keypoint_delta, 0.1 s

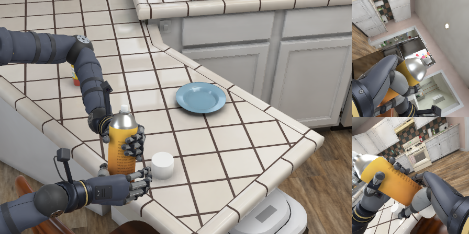R -86 976 963, 29 39 87, 96 -12 -26, 96, tips 16 -15 122, 21 96 126, 4 95 126, -13 96 122, -28 97 106. L -97 875 955, -16 -40 -90, -99 5 16, 32, tips 16 -12 123, 20 -63 124, 3 -54 124, -12 -60 121, -28 -88 109. Camera 1226, 2 64 77, 100 -3 0

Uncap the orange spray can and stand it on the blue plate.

R495493485500501501500500501t500501500i500509498m500511500r500511500l499507496 L505500519515500497485501502t498471496i500516495m501508496r501504499l502500500
